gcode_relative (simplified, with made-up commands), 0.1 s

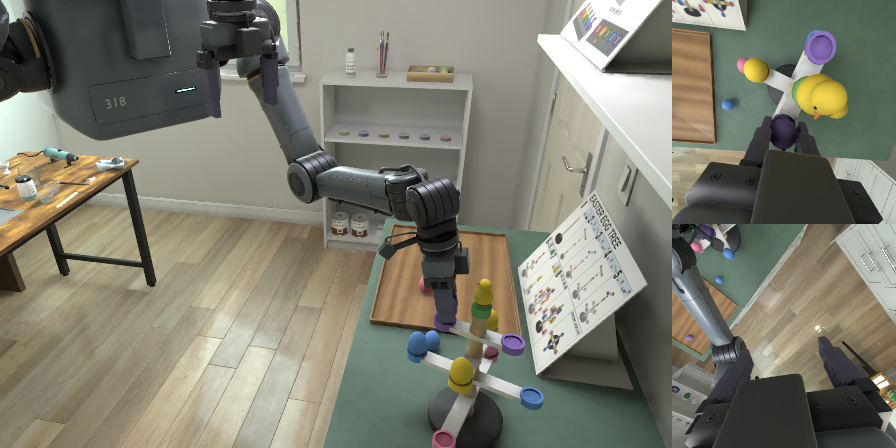R 316 55 601, 0 0 -100, 0 -100 0, 94. L 603 260 252, 17 11 -98, 54 -84 0, 35. Base. Camera 1025 -349 816, -67 56 -48, 65 76 -1

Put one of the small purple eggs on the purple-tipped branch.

T2 G91 G1 X-0.7 Y-0.8 Z-1.2 A0.0 B0.0 C0.0 S44.9
